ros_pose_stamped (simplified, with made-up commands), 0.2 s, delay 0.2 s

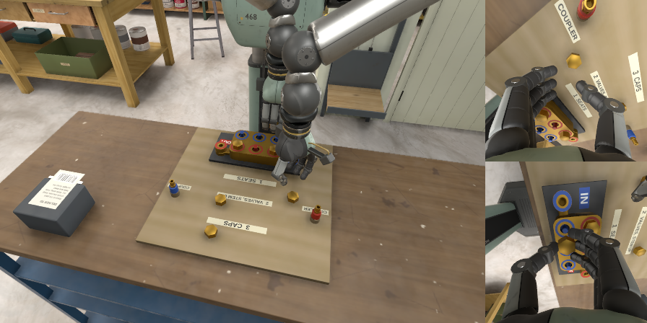R 364 67 115, 5 0 -100, 100 0 5, 22, tips 0 -20 145, 23 12 145, 0 20 147, -23 13 145. L 520 134 82, -4 2 -100, 82 -57 -4, 31, tips 0 25 145, 23 -23 146, 0 -23 147, -23 -23 147. Base. Camera 1013 140 618, -68 -18 -71, -24 97 -2
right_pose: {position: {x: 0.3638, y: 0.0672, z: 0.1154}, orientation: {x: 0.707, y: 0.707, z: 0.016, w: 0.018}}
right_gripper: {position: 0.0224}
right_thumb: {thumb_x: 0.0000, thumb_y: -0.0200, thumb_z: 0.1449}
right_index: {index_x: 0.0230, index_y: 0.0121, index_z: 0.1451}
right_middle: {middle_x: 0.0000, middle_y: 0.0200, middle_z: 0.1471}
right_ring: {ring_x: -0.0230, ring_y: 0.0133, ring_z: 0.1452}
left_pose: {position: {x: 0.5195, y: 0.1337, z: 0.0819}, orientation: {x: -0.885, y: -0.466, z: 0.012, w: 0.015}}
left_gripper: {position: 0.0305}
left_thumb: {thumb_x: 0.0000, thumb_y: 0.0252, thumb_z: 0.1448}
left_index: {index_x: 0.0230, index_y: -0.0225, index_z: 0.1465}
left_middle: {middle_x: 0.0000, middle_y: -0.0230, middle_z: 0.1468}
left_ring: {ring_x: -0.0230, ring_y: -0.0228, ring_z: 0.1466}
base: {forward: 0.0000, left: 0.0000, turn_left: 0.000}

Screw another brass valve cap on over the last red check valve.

right_pose: {position: {x: 0.3635, y: 0.0781, z: 0.0952}, orientation: {x: 0.700, y: 0.714, z: 0.018, w: 0.017}}
right_gripper: {position: 0.0075}
right_thumb: {thumb_x: 0.0000, thumb_y: -0.0144, thumb_z: 0.1433}
right_index: {index_x: 0.0230, index_y: 0.0129, index_z: 0.1452}
right_middle: {middle_x: 0.0000, middle_y: 0.0093, middle_z: 0.1440}
right_ring: {ring_x: -0.0230, ring_y: 0.0132, ring_z: 0.1452}
left_pose: {position: {x: 0.5419, y: 0.1459, z: 0.0669}, orientation: {x: -0.752, y: -0.659, z: 0.017, w: 0.016}}
left_gripper: {position: 0.0381}
left_thumb: {thumb_x: 0.0000, thumb_y: 0.0282, thumb_z: 0.1448}
left_index: {index_x: 0.0230, index_y: -0.0265, index_z: 0.1465}
left_middle: {middle_x: 0.0000, middle_y: -0.0270, middle_z: 0.1468}
left_ring: {ring_x: -0.0230, ring_y: -0.0268, ring_z: 0.1465}
